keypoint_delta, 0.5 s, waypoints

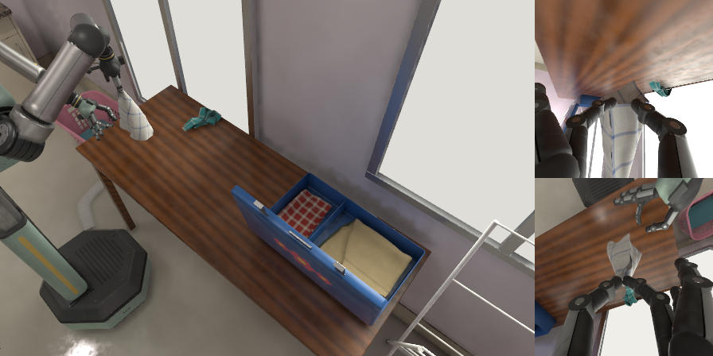R -607 1083 1267, 0 100 -1, -50 1 87, 0, tips 0 -11 145, 23 78 145, 0 5 147, -23 78 145. L -710 1300 1292, 76 64 -13, 17 0 99, 19, tips 0 19 145, 23 -103 129, 0 -17 146, -23 -103 129. Base. Camera 1452, 0 80 60, 100 0 0

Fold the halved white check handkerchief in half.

Rt500515493i500500500m500478488r500501500 L500500500501500504500500495t500500500i500499500m500500500r500500500
